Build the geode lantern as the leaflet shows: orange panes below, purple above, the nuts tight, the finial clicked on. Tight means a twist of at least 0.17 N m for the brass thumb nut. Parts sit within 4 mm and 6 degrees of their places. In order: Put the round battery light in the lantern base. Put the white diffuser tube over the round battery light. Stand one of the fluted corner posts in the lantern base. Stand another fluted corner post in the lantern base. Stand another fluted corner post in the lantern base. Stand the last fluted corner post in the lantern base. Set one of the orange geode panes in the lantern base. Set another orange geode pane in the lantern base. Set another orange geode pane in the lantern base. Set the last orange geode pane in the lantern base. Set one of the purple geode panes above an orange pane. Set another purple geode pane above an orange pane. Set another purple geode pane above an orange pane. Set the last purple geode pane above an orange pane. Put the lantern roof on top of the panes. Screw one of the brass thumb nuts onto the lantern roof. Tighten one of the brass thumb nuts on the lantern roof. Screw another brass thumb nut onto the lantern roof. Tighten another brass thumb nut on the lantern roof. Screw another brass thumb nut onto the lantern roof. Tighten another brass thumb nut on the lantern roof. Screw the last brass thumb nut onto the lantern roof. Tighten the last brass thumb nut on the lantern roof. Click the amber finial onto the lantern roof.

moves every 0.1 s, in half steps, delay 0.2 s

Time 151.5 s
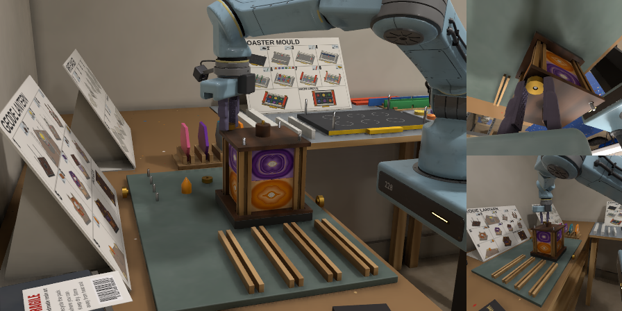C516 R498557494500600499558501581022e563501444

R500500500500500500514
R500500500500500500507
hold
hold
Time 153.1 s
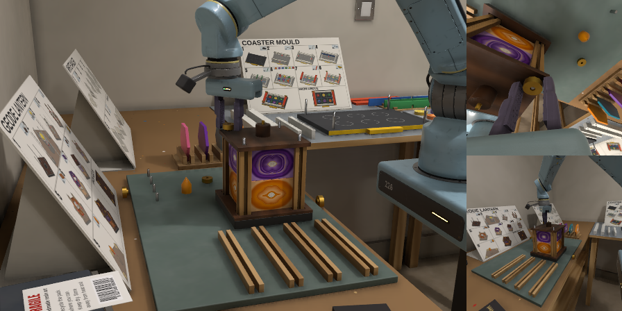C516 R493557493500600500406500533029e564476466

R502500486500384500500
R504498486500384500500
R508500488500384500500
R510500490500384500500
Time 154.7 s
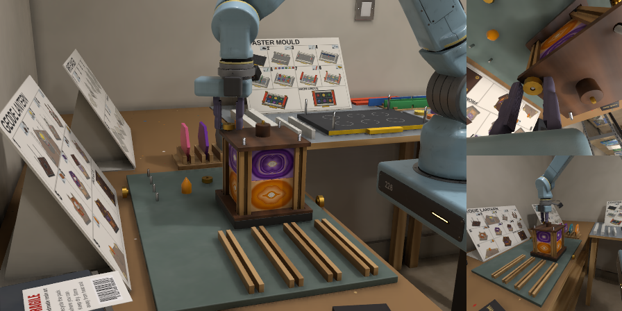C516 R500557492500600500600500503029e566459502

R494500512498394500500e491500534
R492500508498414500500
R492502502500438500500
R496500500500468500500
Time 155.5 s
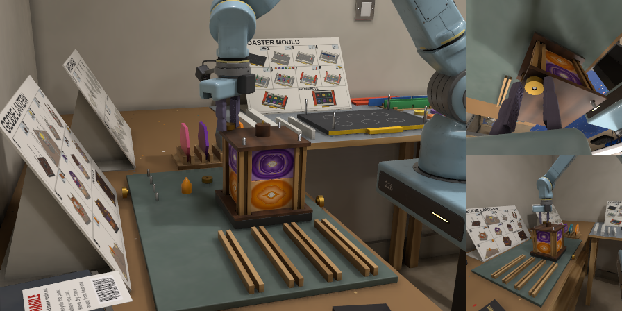C516 R498557494499600500558500581029e563459510

hold
R500500500500500500500
hold
R500500500500500500494
hold
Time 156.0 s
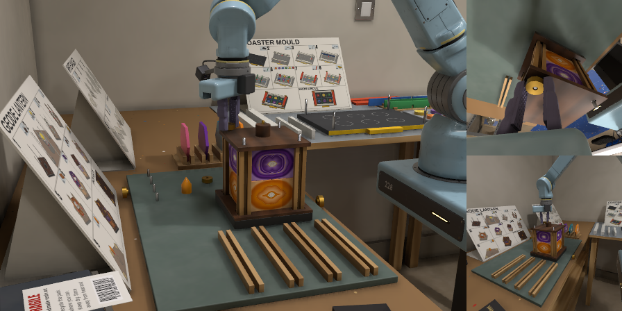C516 R498557494499600500558501581022e563460510

R502500500500508500500
R504500498500534500500
R504500494500566500500
R506502492500592500500
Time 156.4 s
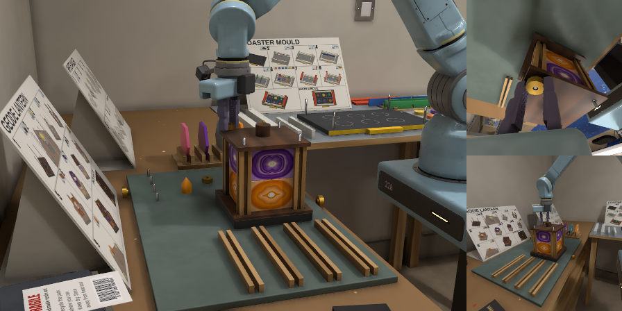C516 R498557494499600500563501578022e564459509

R504502490500604500500
R502502490500608500500
R500502488500610500500
R498502488500610500500
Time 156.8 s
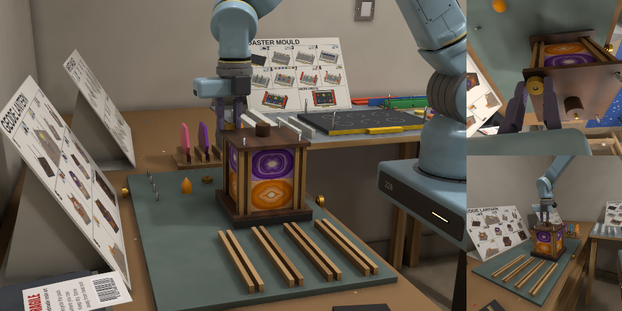C516 R499557492499600500598501518022e565459503

R496502490500610500500
R492502490500612500500e501510456
R490502492500616500500e501514452
R490502494500616500500
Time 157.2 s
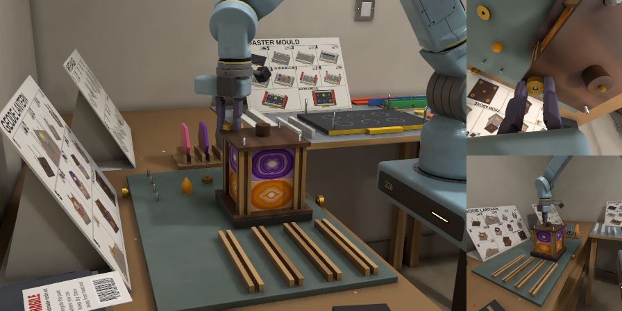C516 R499557490499600500579501438022e566460494

R488502496500616500500
R488502500500616500500
R488502502500616500500
R488502504500616500500
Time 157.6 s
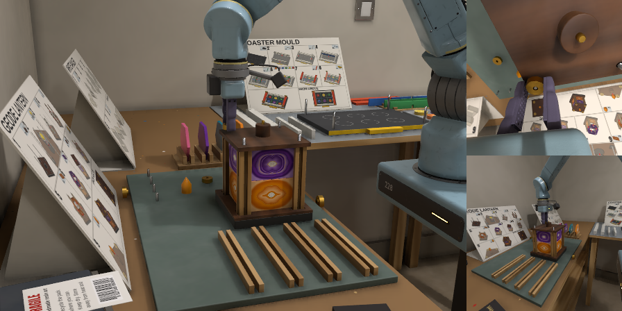C516 R497557489499600500502500400022e566464485

R490502508500618500500e495526452
R492502510500616500500e495528450
R494502510500616500500e495530452
R496502512500618500500
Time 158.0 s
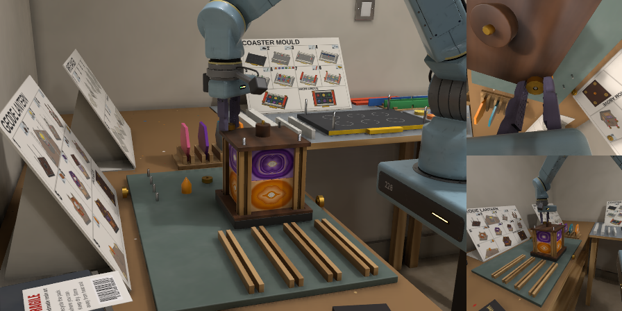C516 R494557489500600500424500435022e565469475

R498502512500618500500
R502502512500616500500
R504500512500616500500
R506500512500616500500e495546448
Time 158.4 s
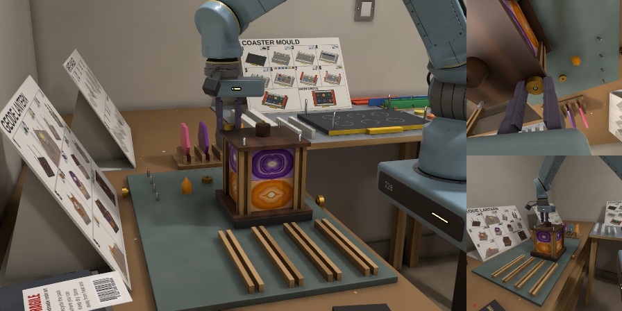C516 R494557492500600500402500519022e564476466

R508500510500618500500
R510500508502616500500
R512500506502616500500
R512500502502616500500
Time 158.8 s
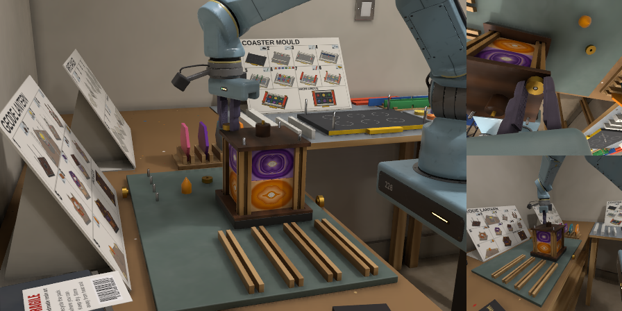C516 R495557494500600499453501588022e564486455

R512500500502614500500
R510500498502596500500
R506500498502572500500
R504500498500540500500
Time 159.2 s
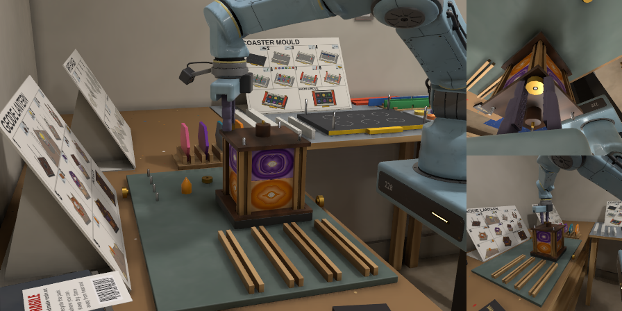C516 R498557494500600500536500593022e563498446

R502500500500514500500
hold
hold
R500500500500500500515
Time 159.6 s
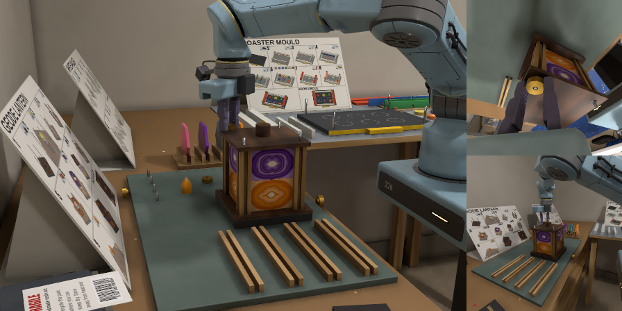C516 R498558494500600500559500581022e563501444

R500500500500500500507
hold
hold
R500500502500488500500
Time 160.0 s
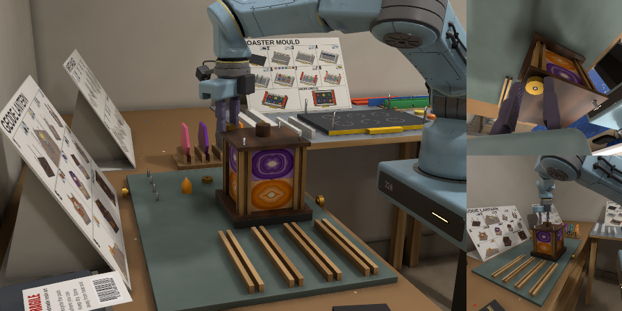C516 R498557494500600500559500581029e562501444

R498500506500458500500
R494500508500426500500
R490500506500402500500
R488500502500390500500
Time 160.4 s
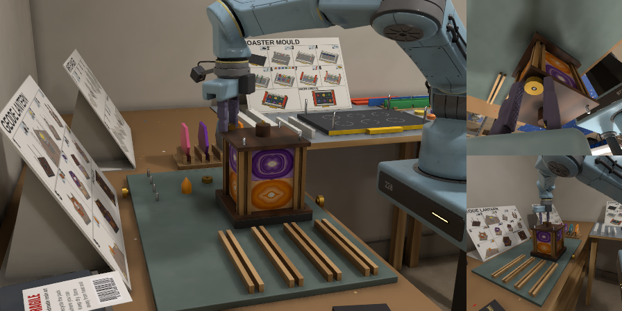C516 R498558495500600500532500595029e563496447

R486500500500384500500e501448542
R486500496500384500500
R486500492500386500500
R490498490500384500500
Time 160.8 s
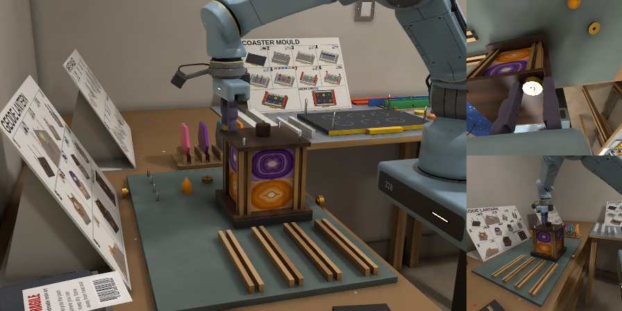C516 R495558494500600500448500586029e563484457

R492498488500382500500
R494500486500386500500
R498500486500384500500
R502498486500384498500
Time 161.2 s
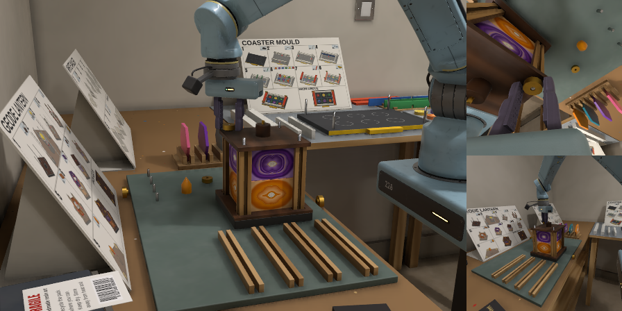C516 R493558492499600500401500514029e564474468

R504498486500384498500e505474540
R506500488500384500500e505478536
R510500488500384500500
R512500492500386500500
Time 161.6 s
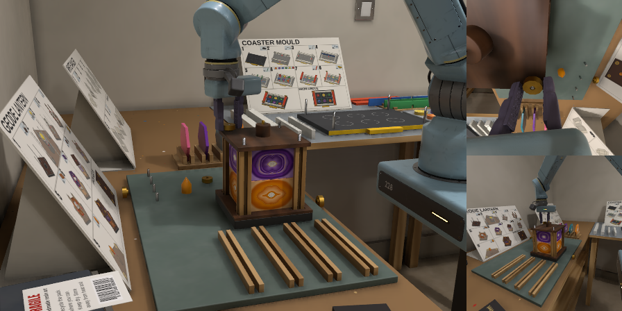C516 R494557489500600500427500431029e565468477

R514500496500386500500
R516500498500384500500
R516500500500384500500
R514500504500386500500
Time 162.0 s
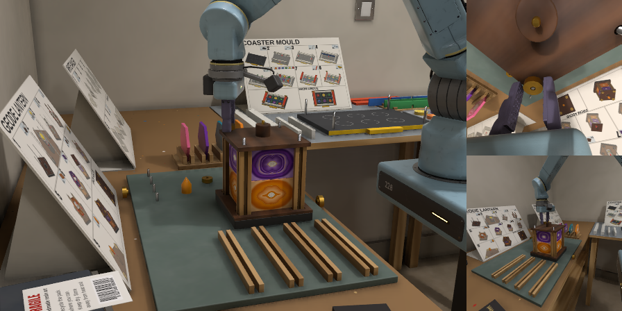C516 R497557488499600500507500400029e566463487

R512500508500386500500
R510498510500386500500e501490534
R508500510500386500500
R506500512500388500500
